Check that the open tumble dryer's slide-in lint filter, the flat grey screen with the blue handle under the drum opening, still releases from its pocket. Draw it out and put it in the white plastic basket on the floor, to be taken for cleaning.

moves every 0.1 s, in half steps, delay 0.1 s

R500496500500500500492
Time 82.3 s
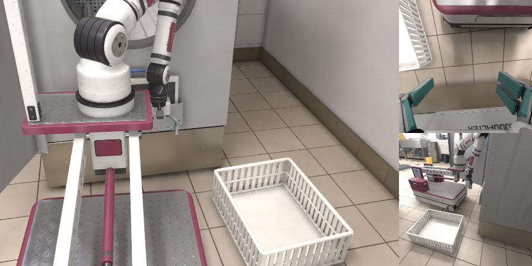C532 R478707574501600500401501483120e485563601

R500486506499504504500
R501470517496510507481
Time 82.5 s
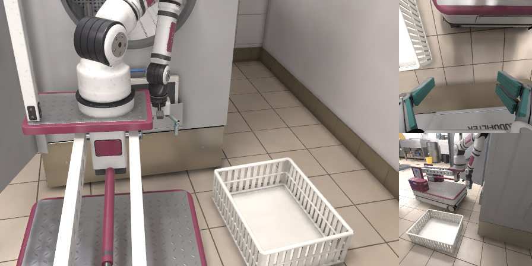C532 R478707574500600500401500483112e485563601

R501452530492516512500
R502436540490520518481
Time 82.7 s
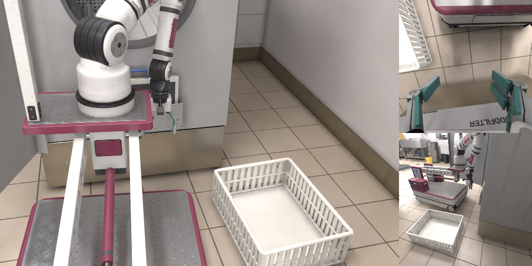C532 R478703576497600498401497488098e486558599

R504428545491524522500
R506426548492526525483
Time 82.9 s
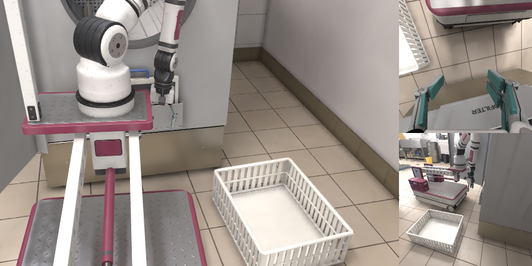C532 R478696581489599495401489496083e491550591

R505430544496526526500
R504434541498526525488
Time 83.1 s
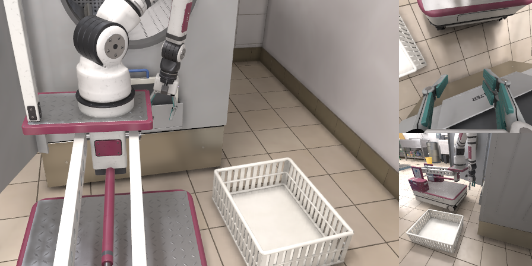C532 R479690585482598494402483504073e497543581

R503442537502526526500
R500448534505524525490
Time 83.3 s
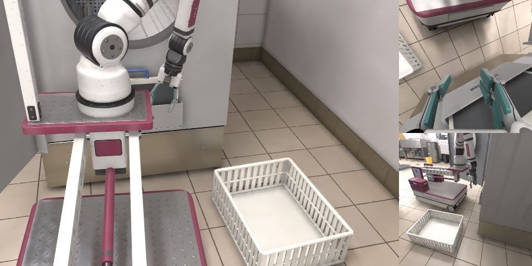C532 R479682590471596496405472516061e504539571

R501454530507522523500
R500458527510522522492
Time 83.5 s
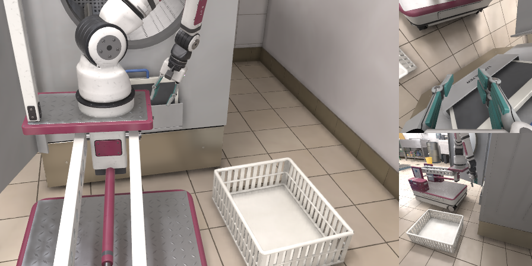C532 R479677594463593501410464523051e509538563

R501462523512522523500
R501466521514522521492
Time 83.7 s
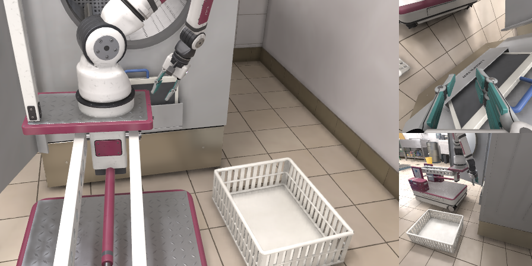C532 R479673596456590507415456529043e514539556

R500470519514522521500
R500470519515522519494
